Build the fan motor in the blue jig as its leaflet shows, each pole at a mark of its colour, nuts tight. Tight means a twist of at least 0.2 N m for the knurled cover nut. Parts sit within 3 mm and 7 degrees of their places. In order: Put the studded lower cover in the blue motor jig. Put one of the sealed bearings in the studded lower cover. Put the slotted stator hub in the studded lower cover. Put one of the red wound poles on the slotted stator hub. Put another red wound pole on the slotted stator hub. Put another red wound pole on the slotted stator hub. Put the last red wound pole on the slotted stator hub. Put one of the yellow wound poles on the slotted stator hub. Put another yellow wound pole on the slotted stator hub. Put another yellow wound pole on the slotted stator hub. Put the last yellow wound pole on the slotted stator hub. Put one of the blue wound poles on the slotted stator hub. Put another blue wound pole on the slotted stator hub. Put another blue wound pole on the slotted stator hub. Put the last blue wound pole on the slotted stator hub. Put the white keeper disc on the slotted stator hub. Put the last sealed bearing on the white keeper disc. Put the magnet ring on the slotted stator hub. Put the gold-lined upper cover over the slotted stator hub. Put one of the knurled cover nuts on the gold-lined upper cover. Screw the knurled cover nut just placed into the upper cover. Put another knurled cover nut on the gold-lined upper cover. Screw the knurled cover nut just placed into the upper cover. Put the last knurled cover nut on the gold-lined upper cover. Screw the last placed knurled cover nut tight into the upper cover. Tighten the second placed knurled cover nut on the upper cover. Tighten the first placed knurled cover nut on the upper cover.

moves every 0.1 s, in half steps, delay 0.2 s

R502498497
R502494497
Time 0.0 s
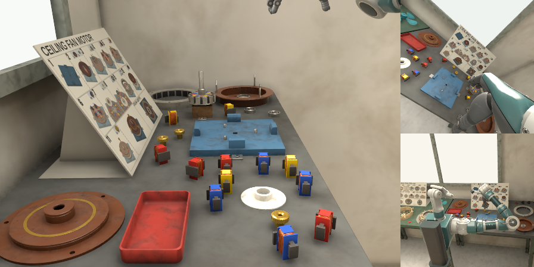C520 R554507472500600500400500504096t515488623i521606624m504606625r487607622l472604602e624504524

R502484497e508484502
R501472498e511470502
R502458497e509460501
R502450497e502456501
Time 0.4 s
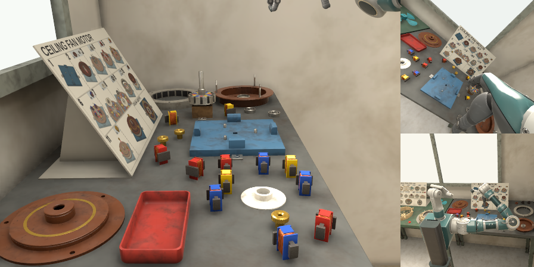C520 R554505472500600500400500504096t515488623i521606624m504606625r487607622l472604602e623503524

R502442497e498454499
R501446498e502452501
R502452497e508452502
R502456497e511454502
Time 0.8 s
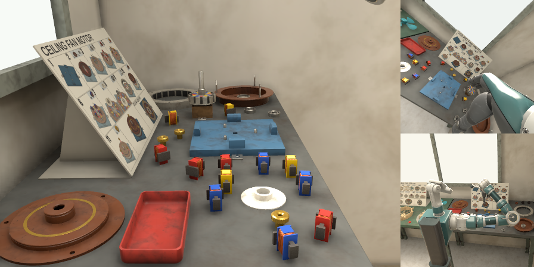C520 R554493472500600500400500504096t515488623i521606624m504606625r487607622l472604602e622491524

R502454497e508454502
R502454497e509454501
R502454497e511454502
R502454497e511452502
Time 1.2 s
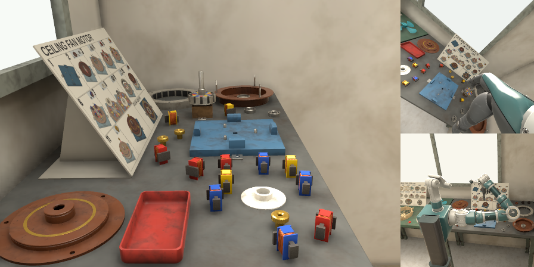C520 R554484472500600500400500504096t515488623i521606624m504606625r487607622l472604602e622482524

R502452497e511452502
R504454498e512452503
R502462497e517454503
R502474497e519462504
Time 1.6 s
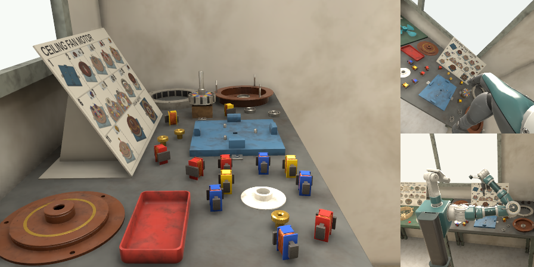C520 R554474472500600500400500504096t515488623i521606624m504606625r487607622l472604602e622472524

hold
hold
hold
hold
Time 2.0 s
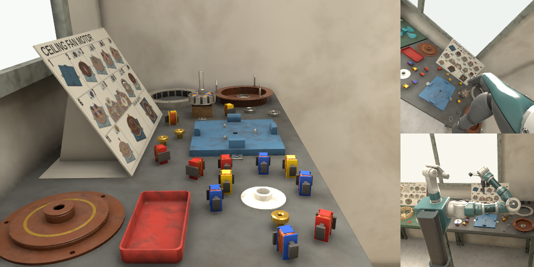C520 R554471472500600500400500504096t515488623i521606624m504606625r487607622l472604602e624467524

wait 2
Rr500499500
Ri501500500m501500500r500480501l501492504
Ri502500500m502500500r501448487l503463506
Rr502437457l507439486
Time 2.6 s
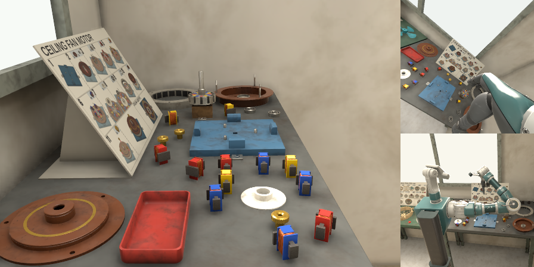C520 R554471472500600500400500504096t515488623i521606624m504606625r487606622l472604602e624467524

Ri502500500r502457447l506446460
Rr502485460l505472455
Rr501499486l501496473
Rr500500498l500500491
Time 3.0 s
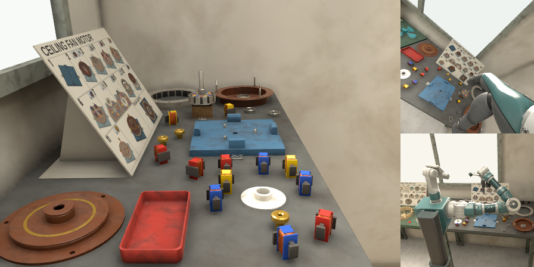C520 R554471472500600500400500504096t515488623i523605624m506606625r489540576l479539580e624467524

R502502501t500502501i500494501m500497500r500500497l500501495
R497516512500504500500t500508501i500489501m500492500
R495534529500508500500t500511501i500486501m500488500
R490560550500514500500t500512501i500488500m500488500
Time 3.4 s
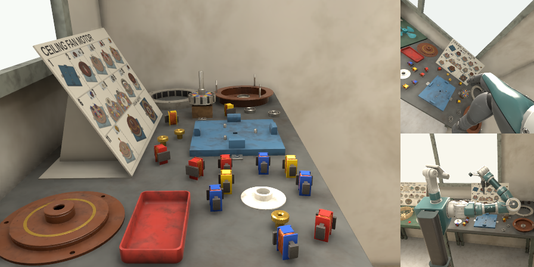C520 R554472473500600500400500504096t515489623i524602625m506605625r490540568l479539561e626467524

R484580567500520500500t500512500i500489500m500488500
R481594577502522501500t500512500i500496500m500488500
R479598580501522503500t500505500i500496500m501495500
R478600582499524502500t500505500m501496500
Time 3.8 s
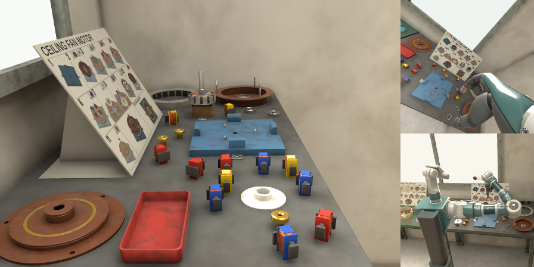C520 R551485485501600500401501515069t515504625i524586626m506589625r490540566l479539560e642461525

R480600583500524500500t500509500i500494500m500497500r500501499l500500499
R480600583502524501500t500501500i500499500m500498500r500501500l501500500
R479600585502524501500t500506500i500497500m500496500
R477600584502524501500t500497500i500502500m500500499
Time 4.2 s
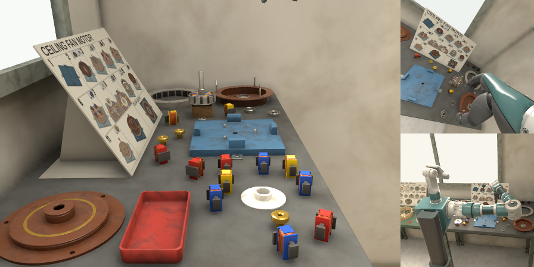C520 R547504500501600500404501529058t515511625i524583626m507584625r490540566l479539560e647458524

R478600582502524501500i500501500m500501500
R479600580501524503500
R480600583501524503500
R480600583500524500500
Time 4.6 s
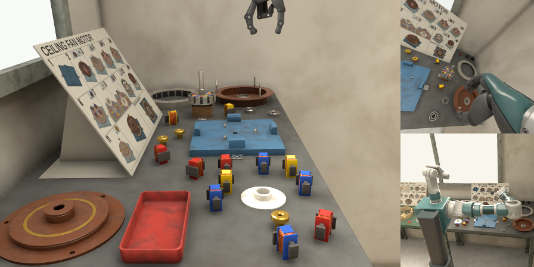C520 R542527520500600500412500547056t515511625i524582626m506583625r490541566l479539560e643461525

R478600582500524500500
R476600581502522501500
R479600580502522501500
R480596574502522501500
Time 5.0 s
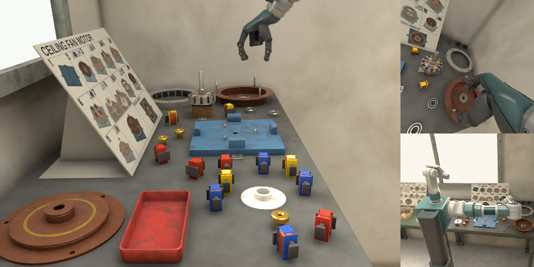C520 R537548538500600499421501561057t515511625i524583626m506583625r490541566l479539560e634472525

R484592564502520501500e444560484
R486574545502514501500
R490548526502510501500
R497524510
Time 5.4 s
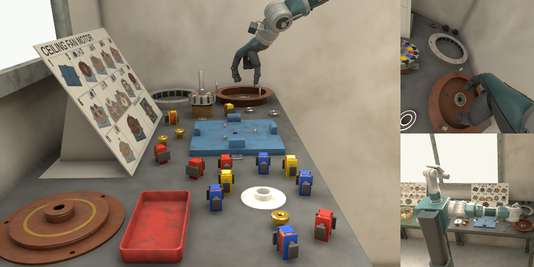C520 R533568553500600499430501572057t515511625i524583626m506583625r490541566l479539560e623483522

hold
hold
hold
hold
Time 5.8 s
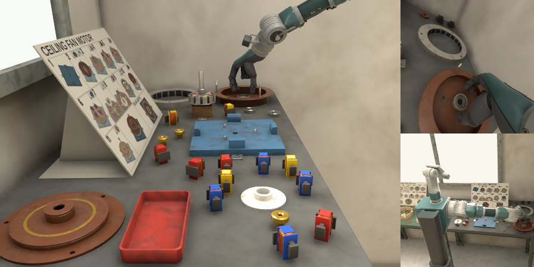C520 R532573556500600500432500574057t515511625i524583626m506583625r490541566l479539560e621486521

hold
R502496497
R503496495
hold
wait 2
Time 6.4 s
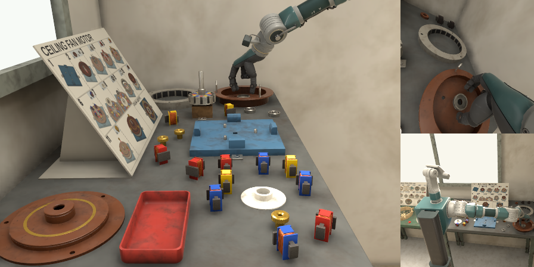C520 R532573555500600500432500574057t515511625i524583626m506583625r490541566l479539560e622486521

R503512499t500505500i500495500m500495500
R502524501
R503530499i500495500m500495500
R502524497t500504500i500495500m500495500
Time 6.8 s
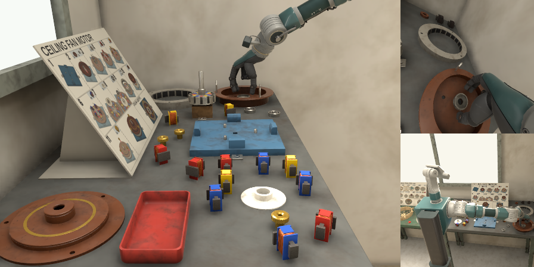C520 R532575556500600500432500574051t515514625i524579626m506580625r490541566l479539560e621487521

R502512497t500504500i500494500m500495500
Rt500504500i500494500m500495500
R502500497t500504500i500494500m500495500
Rt500504500i500499500m500495500
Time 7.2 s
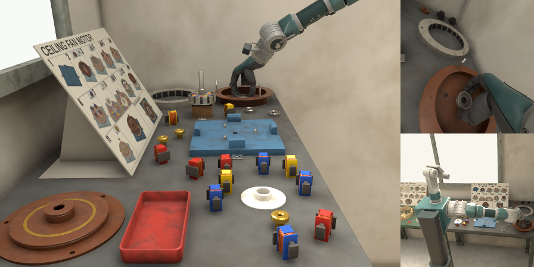C520 R532579556500600500432500574040t515518625i524574626m506574625r490541566l479539560e620489520

Rt500501500i500497500m500499500
Rt501514497i499492498m500494498r500500498l500500499
Rt502526493i498485496m499488496r500500497l500500497
Rt503534489i498481495m499484494
Rr500500497l500500497
Rt503534489i497480495m500483494r500500497l501500498
Rt503533489l501500498
